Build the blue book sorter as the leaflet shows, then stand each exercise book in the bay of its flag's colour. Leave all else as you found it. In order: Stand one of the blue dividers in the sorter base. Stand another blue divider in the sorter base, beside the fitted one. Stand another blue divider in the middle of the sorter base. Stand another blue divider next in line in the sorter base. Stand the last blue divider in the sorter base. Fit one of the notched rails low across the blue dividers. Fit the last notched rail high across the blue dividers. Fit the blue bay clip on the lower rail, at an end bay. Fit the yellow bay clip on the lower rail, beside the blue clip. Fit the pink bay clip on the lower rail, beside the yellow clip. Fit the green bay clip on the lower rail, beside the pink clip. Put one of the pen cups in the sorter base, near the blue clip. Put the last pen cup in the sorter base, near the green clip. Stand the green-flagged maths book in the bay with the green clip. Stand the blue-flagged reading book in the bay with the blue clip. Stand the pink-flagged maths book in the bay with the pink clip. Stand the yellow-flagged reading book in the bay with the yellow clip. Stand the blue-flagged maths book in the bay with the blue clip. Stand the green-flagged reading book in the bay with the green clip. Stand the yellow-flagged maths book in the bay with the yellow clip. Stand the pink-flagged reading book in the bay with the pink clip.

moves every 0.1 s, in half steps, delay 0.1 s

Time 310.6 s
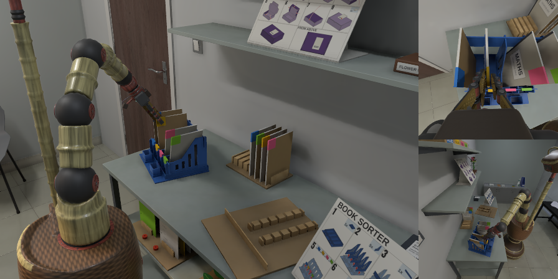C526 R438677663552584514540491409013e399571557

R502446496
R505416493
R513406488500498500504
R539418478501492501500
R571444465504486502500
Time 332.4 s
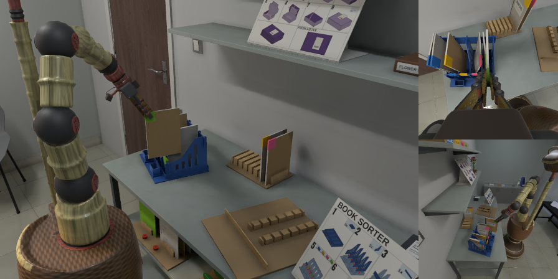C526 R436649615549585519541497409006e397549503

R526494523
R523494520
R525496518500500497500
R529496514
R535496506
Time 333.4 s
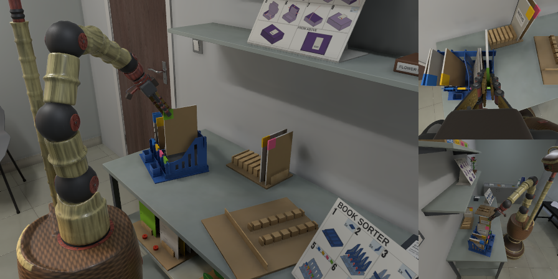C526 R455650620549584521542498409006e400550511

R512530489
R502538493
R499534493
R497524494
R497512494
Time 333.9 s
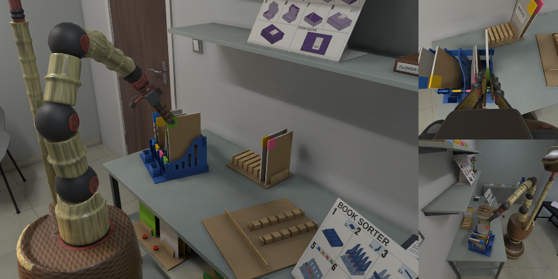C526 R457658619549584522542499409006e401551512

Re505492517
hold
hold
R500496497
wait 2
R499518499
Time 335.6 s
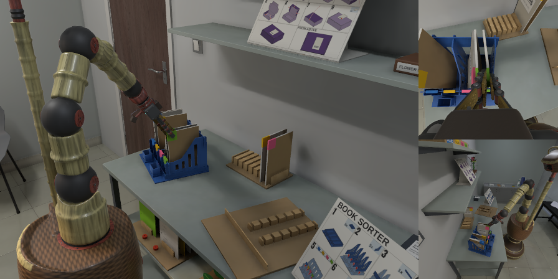C526 R456676622551584517542493409006e403556525

hold
R499502496499500501510
R499502496499500501507
hold
hold
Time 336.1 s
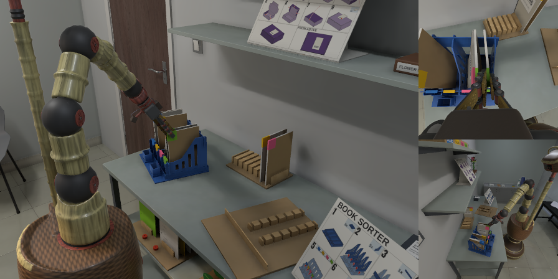C526 R456676622551584517542493409006e403556526

hold
hold
hold
hold
R486474494
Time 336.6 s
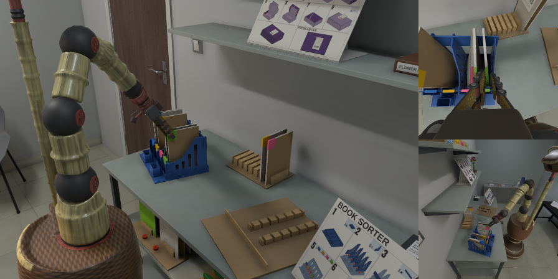C526 R456676622551585517542493409013e403556526

R475452487500500500504
R470426481501498499500
R480416478
R527428479501494501500
R577454481501492501500
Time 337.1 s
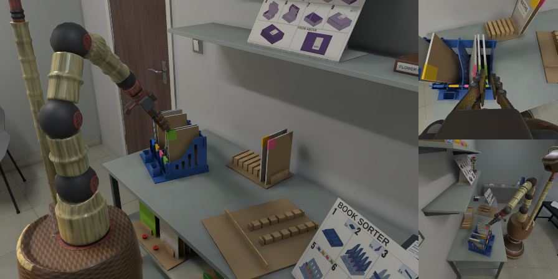C526 R451661618551584519543494410013e400551514

R607470481501492501500
R610476484501492501500
R608480483503494500500
R609486483501494499500
R609488483501496499500
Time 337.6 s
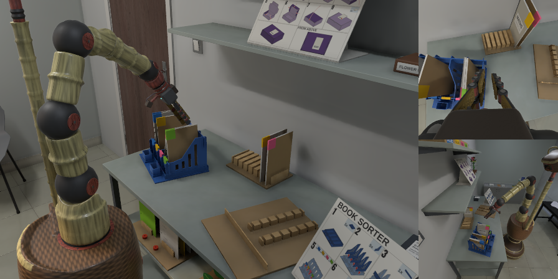C526 R476656615547585523549496413017e405550512

R610492484501496499500
R610494484501496499500
R611496483501494499500
R611498483504494499500
R610502482501494499500
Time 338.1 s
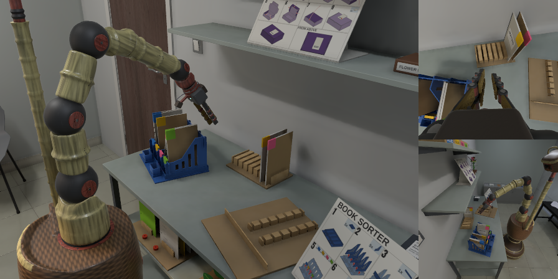C526 R509655611545585527554498416017e418552518

R609504483501494499500
R609504483501494499500
R609506483501494499500
R609506483501492499500
R606508483501492499500
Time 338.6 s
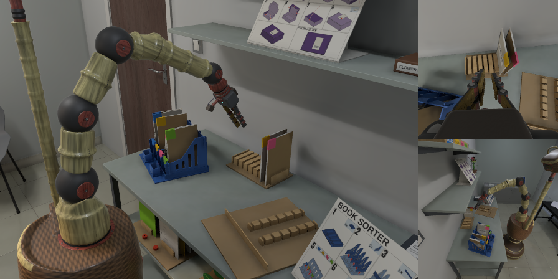C526 R535657607543585530559499419017e432557522

R597508482501494499500
R574510487501496499500
R547512490
R522512494
R506508497
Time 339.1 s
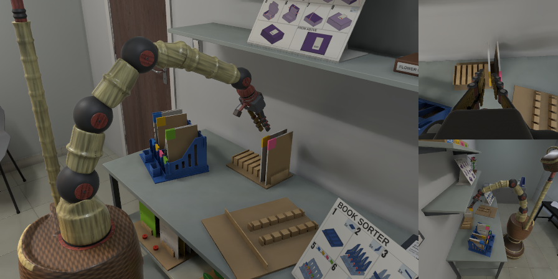C526 R558660604541585533563500422017e447564526

R499504499
hold
hold
hold
R497512497501498499500
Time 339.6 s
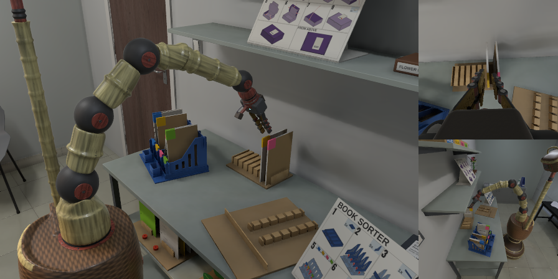C526 R559662604541585533563500422017e448565526

R494530497
R496542496
R497540497
R497534497
R499524499500500500483
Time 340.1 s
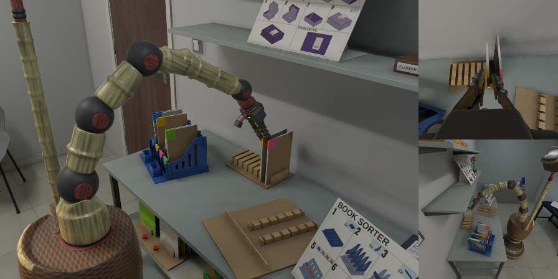C526 R558672604541585534564500423017e450567527

R499512499
R500504497
hold
hold
hold
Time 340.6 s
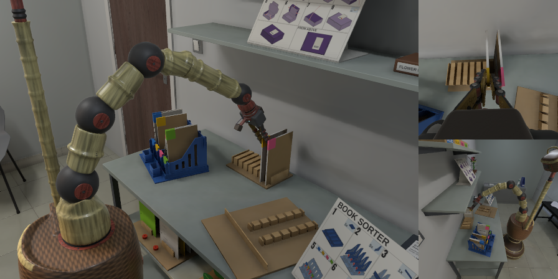C526 R558675604541585534564500423006e451568528

hold
hold
hold
R497472497
R497446497
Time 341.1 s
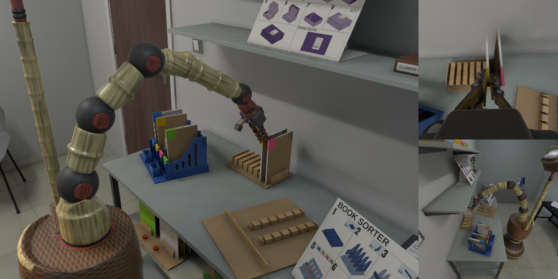C526 R558673604541585533564500423006e450568528

R494414497
R486398496
R469392498
R449402500
R428416501
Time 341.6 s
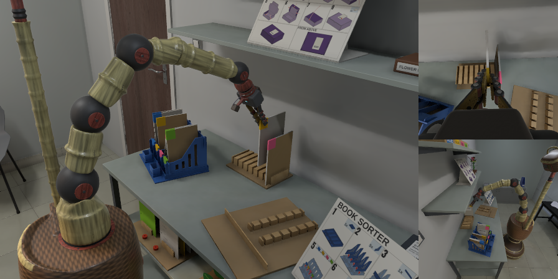C526 R552649604541585533563499423006e440560523

R412432501
R402450502
R396462505
R395466509501502501500
R395466512501504501500
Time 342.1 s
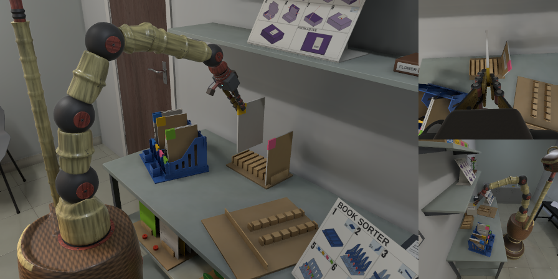C526 R529637606542584533563499422006e425552516

R397462517501506501500
R398460522500508503500
R402458529500510503500
R405456535500512500500
R406452539500514500500
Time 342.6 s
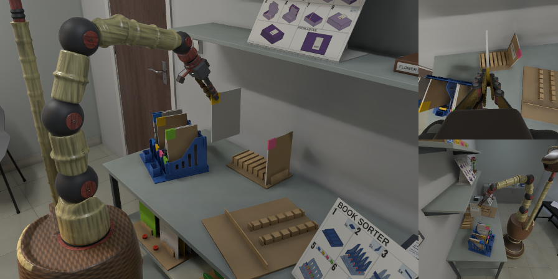C526 R502627612544584530557499418006e410548509

R406450539501514501500
R406454539501514501500
R405460538501512501500
R402466537501512501500
R399470534501510501500
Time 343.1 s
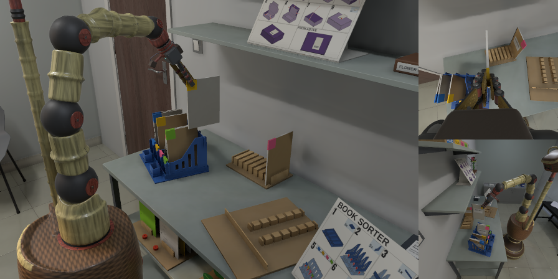C526 R477615623548584524546499411006e404547509

R396476534501508501500
R394484531
R394492529500502500500
R392496527500502500500
R394504526
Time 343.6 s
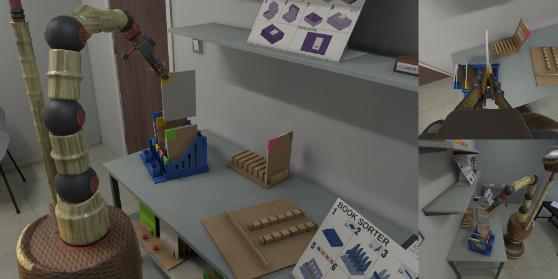C526 R449611632550584521541499409006e400547512

R394516526500500503500
R400534523
R408552521
R426572516
R446588511
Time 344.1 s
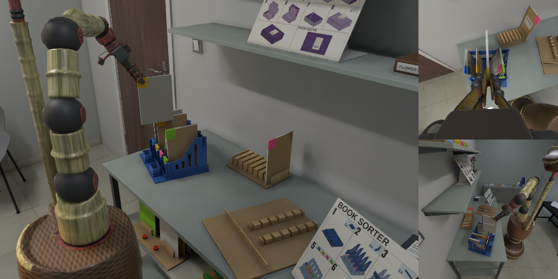C526 R421622639550584521540499408006e394549520

R467598505
R483596502
R493578498
R497556497
R499532496
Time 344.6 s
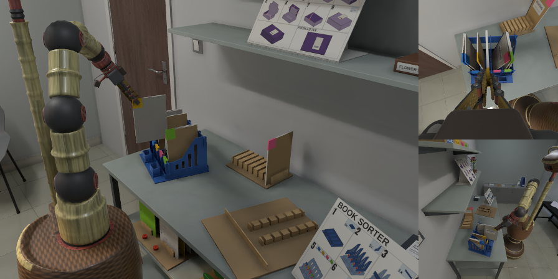C526 R417644641549585521540499408006e393552526

R499514496
R499502496
hold
R499496499
R499496499
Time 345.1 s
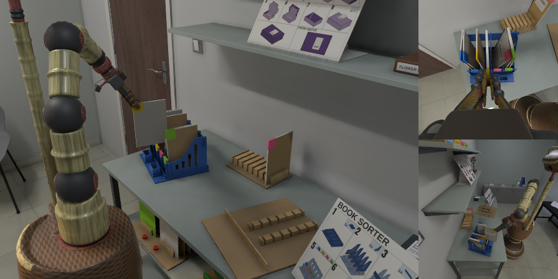C526 R417648641549585521540499408006e393553527

hold
hold
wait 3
R522496507
R547498517
R569500526
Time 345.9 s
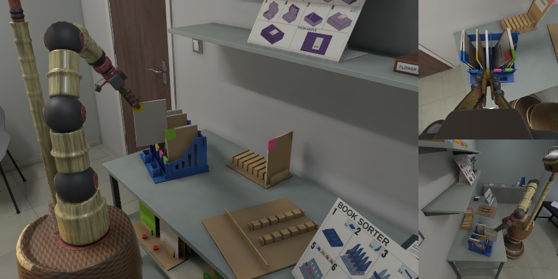C526 R418648641549585521540499408006e393553528

R579500531
R583496533
R579498531
R558510523503498497500
R535528512
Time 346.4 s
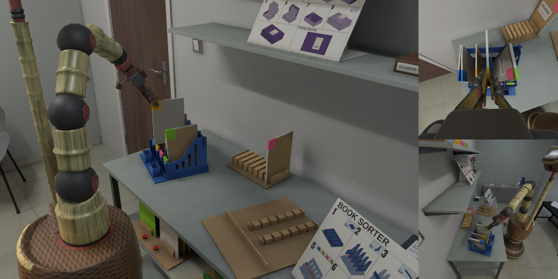C526 R441650651548585520540499408006e400556537

R512544505
R500556500500500497500
R493566504497500497500
R491566508493500495500
R492560510492500497500
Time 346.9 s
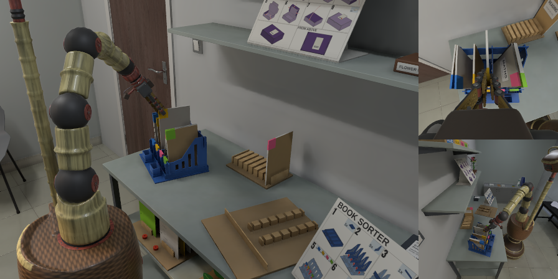C526 R443665653550584520541497409006e400562545

R494550508493500498500
R496534504
R496522498
R497508497501500499500
hold
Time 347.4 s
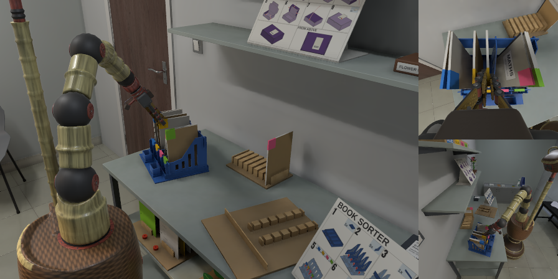C526 R442675655552584517541493409006e400566551

hold
R502502496
R500498494499500501510
R500498494499500501507
hold
